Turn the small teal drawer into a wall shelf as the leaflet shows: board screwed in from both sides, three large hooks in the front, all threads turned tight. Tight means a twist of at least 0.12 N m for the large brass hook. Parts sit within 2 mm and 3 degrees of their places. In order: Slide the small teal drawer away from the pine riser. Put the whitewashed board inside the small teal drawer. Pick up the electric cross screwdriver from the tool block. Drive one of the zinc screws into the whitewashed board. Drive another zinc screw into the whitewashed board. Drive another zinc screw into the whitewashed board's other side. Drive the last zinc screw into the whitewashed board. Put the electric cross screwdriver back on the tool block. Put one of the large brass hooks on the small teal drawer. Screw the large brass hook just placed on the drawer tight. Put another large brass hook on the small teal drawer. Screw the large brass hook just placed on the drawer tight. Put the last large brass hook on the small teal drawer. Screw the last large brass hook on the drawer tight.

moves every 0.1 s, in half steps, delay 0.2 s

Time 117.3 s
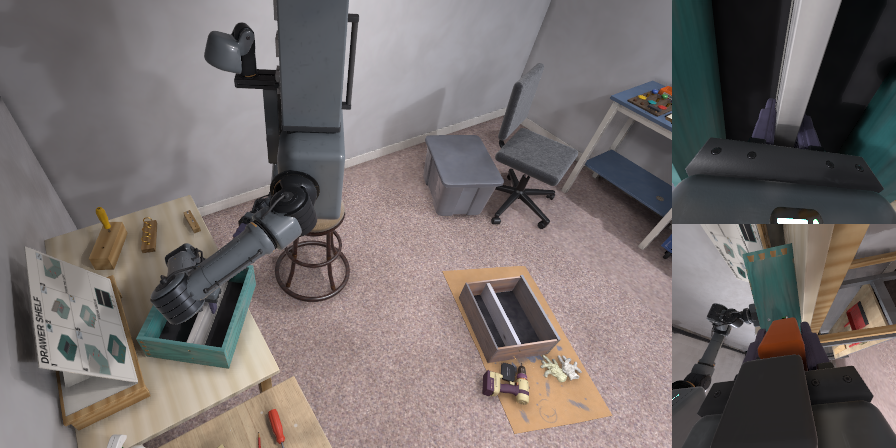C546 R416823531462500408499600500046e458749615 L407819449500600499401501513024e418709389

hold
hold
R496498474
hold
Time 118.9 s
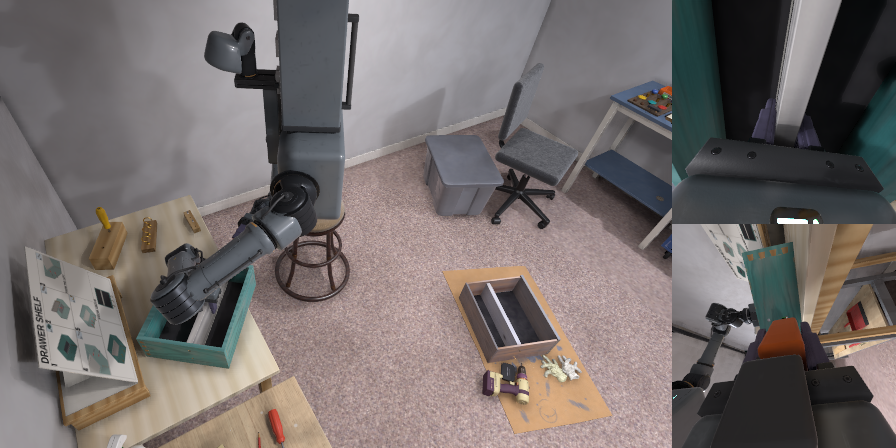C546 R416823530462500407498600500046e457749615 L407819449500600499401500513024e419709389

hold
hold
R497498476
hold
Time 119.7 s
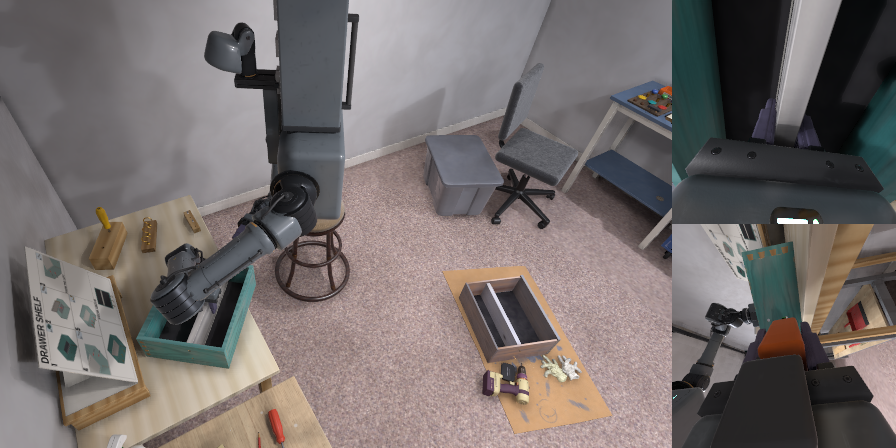C546 R416823529462500407498600500046e457749615 L407819449500600499401501513024e419709389

R497498476
hold
hold
R497498476
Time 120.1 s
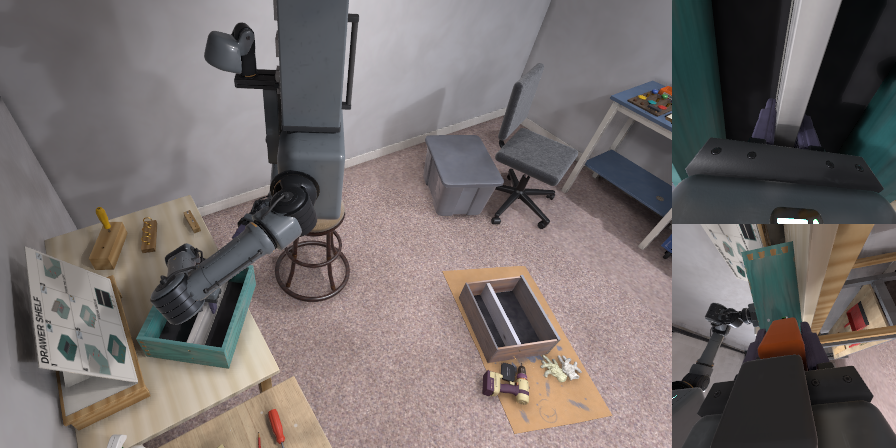C546 R416823529462500407498600500046e457749615 L407819449500600499401501513024e419709389

hold
hold
R497498476
hold
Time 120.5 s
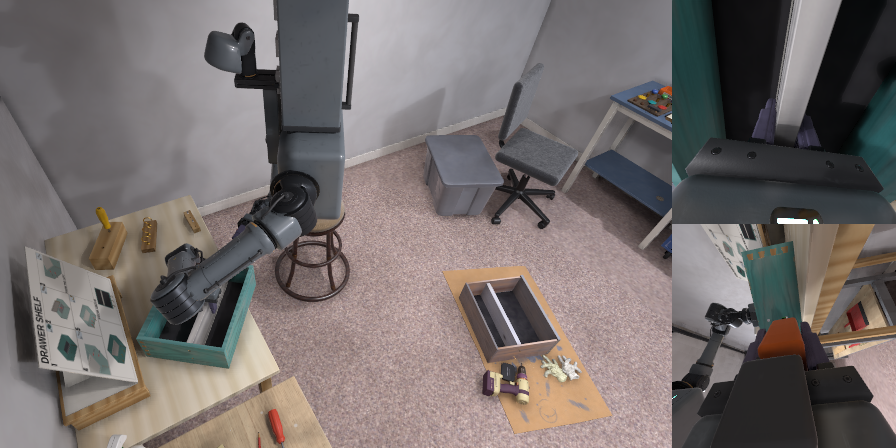C546 R416823529462500407498600500046e457749614 L407819449500600499401501513024e419709389

hold
hold
hold
hold
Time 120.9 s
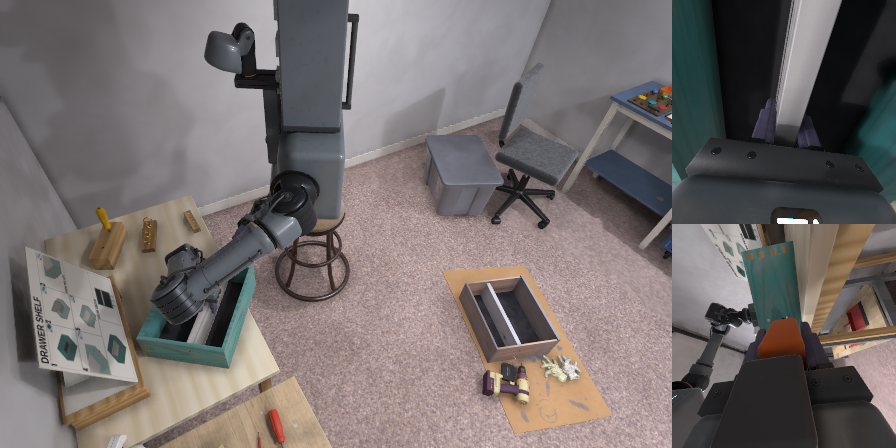C546 R416823529462500407498600500046e457749614 L407819449500600499401501513024e419709389

R497500476
hold
R497498476
hold
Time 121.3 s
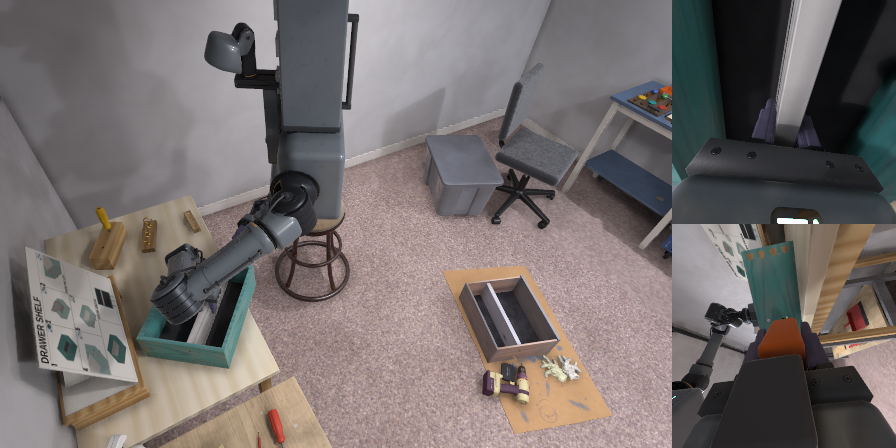C546 R416823529462499407498600500046e457749614 L407819449500600499401501513024e419709389

hold
R497498476
hold
hold
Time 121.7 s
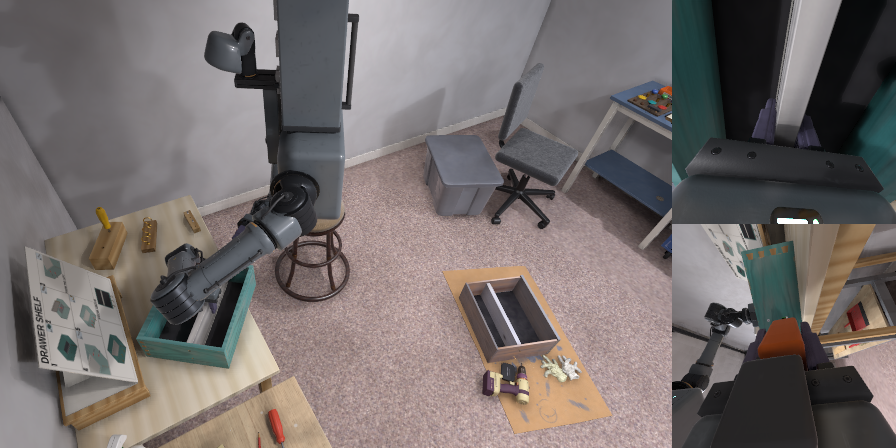C546 R416823528462499407498600500046e457749614 L407819449500600499401501513024e419709389

R496498474
hold
hold
hold
hold
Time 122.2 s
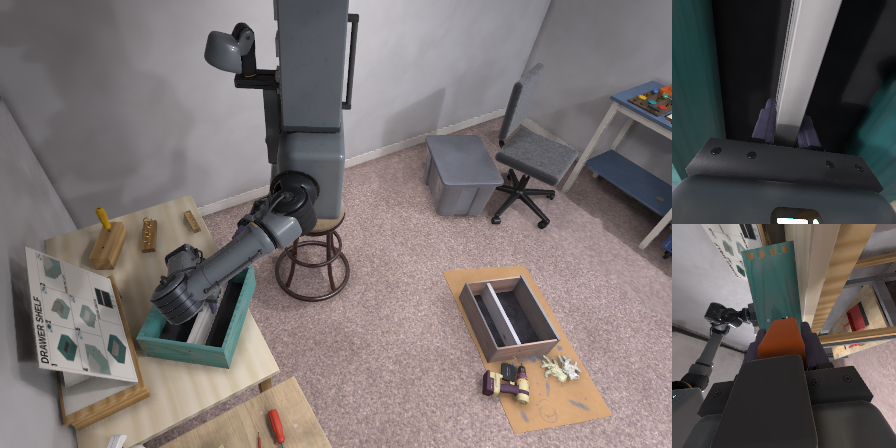C546 R416823528462499407497600500046e457749614 L406819449500600499401500513024e419709389

R496500474
hold
hold
R496498472
hold
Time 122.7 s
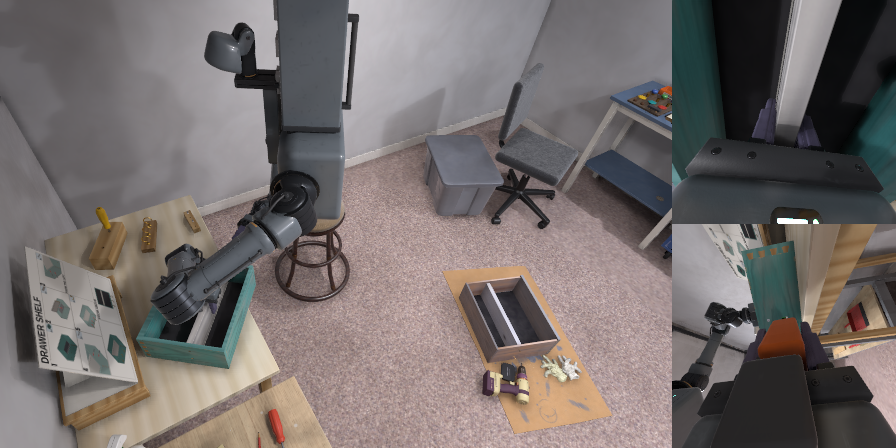C546 R416823528462499407497600500046e457750614 L407819449500600499401501513024e419709389

hold
hold
R497498478
R498498484
R499498496
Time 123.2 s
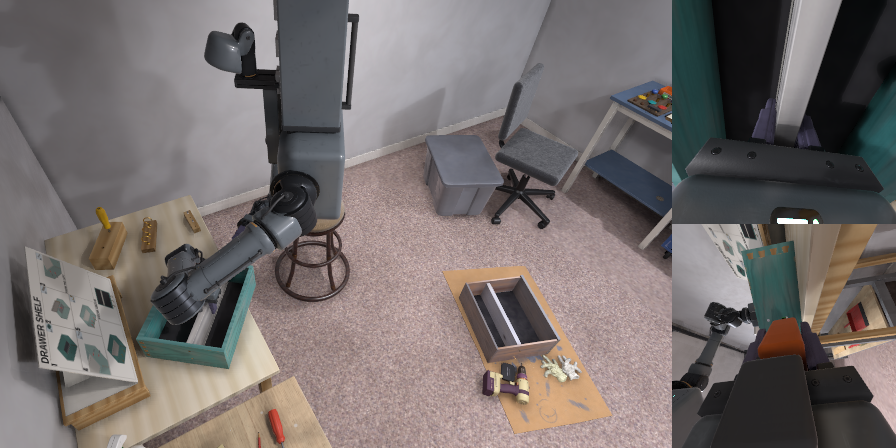C546 R416823528462499407497600500046e457749614 L406819449500600499401501513024e419709389

R501498512
R502496536502500498500
R501492559504500501500
R490476574515502503500 L500496508
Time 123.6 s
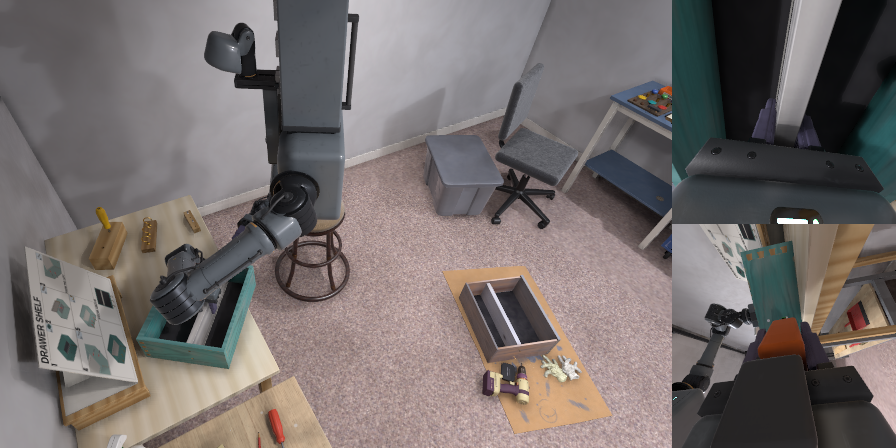C546 R416823530462500407499600500046e458748616 L407819449500600499401500513024e418709390

R475458579528504506500 L499494506
R453436582543502509500 L497490505502504502500
R439420575554500511500 L497484503502506502500
R429412567559498509500 L495480503500514502500
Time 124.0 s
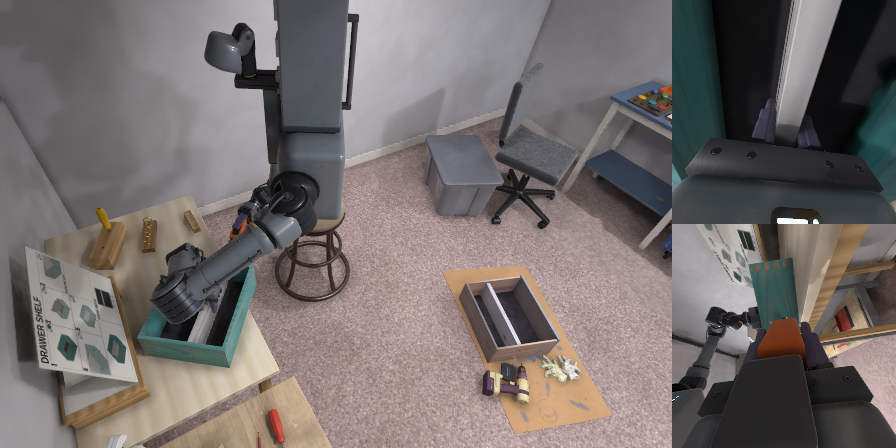C546 R413818544460511409497599513046e456736627 L407819450500600499401500513024e418709390

R427414559561496509500 L494480501501524504500
R423420550561492509500 L495482497501534504500
R419426541561490505500 L497476497501540504500e496480501
R413432534560486503500 L496480499501546504500e494478501
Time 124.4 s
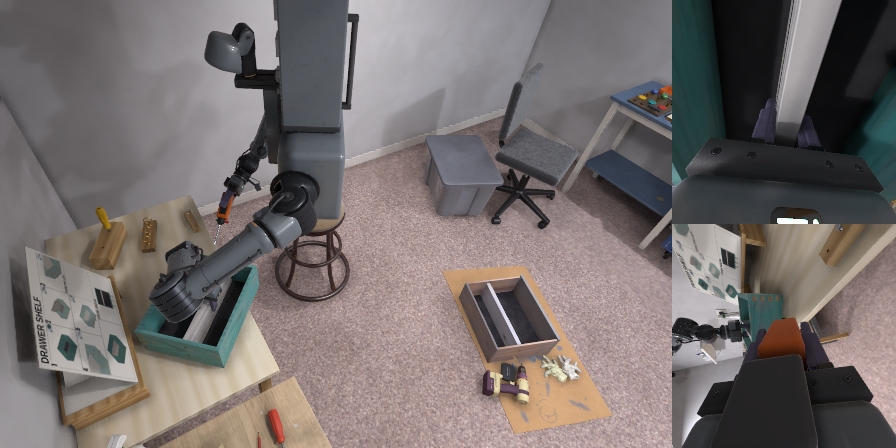C546 R398800559459547422490583555046e459703643 L407817451501600500403501525024e418708390

R408438531562484501500 L496488499501550504500e493482506
R406446527561482499500 L498492498500552502500
R403454524559482497500 L497490497500552502500
R403468517556482494500 L498490498503552503500
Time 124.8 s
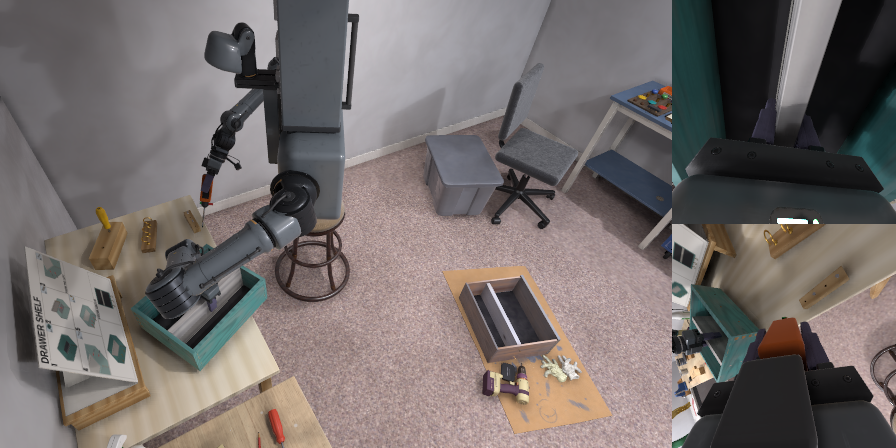C546 R381785568464578448481548586046e457693644 L407815450500600499419500559024e416704390

R412482511552482493500 L498492498503552503500
R432500507538486494500 L498492498502550502500
R454516504523492495500 L498490498502550500500e495480503
R478522501512498497500 L498490500502552502500e496480501
